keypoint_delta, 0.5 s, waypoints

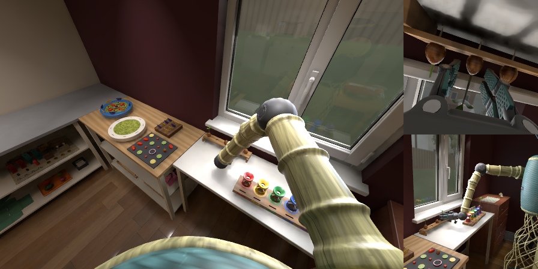R 237 776 758, 53 24 81, -84 0 55, 55. Base. Camera 1665, 0 67 75, 100 0 0

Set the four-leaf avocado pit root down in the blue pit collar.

R500500500479500515522500486 B500500500
